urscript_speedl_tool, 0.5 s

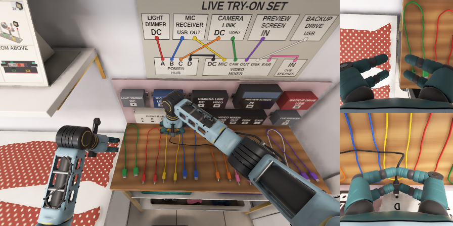R 14 602 403, 0 100 5, -100 0 1, 0, tips 19 -5 109, 19 6 108, -19 11 108, -19 -12 108. L -270 564 305, 0 93 37, 100 0 0, 28, tips 19 22 109, 19 -22 109, -19 -22 109, -19 22 109. Base. Head 0 49. Camera 671, 0 75 66, 100 0 0

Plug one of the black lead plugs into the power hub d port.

speedl(in_tool([-0.022, 0.000, 0.000, 0.00, 0.00, 0.00]), a=5) # right
rq_move(255) # right
set_thumb([0.000, 0.000, 0.000]) # right
set_index([0.000, 0.000, 0.000]) # right
set_middle([0.000, 0.000, 0.000]) # right
set_ring([0.000, 0.000, 0.000]) # right
speedl(in_tool([0.000, 0.000, 0.000, 0.00, 0.00, 0.00]), a=5) # left
rq_move(192) # left
set_thumb([0.000, 0.000, 0.000]) # left
set_index([0.000, 0.000, 0.000]) # left
set_middle([0.000, 0.000, 0.000]) # left
set_ring([0.000, 0.000, 0.000]) # left
set_base([0.000, 0.000, 0.000])
set_head([0.00, 0.00])
